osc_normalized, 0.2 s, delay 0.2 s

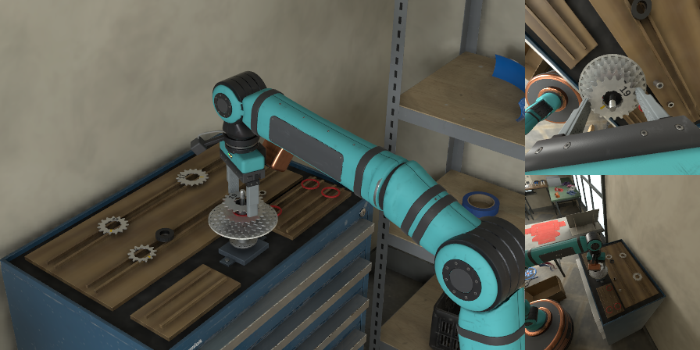R 644 -343 126, 0 0 -100, 65 -76 0, 79. Camera 216 1048 1073, 23 -82 -52, -96 -26 -1

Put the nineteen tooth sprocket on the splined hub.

[0.000, 0.003, -0.030, 0.000, 0.000, 0.000, -0.25]
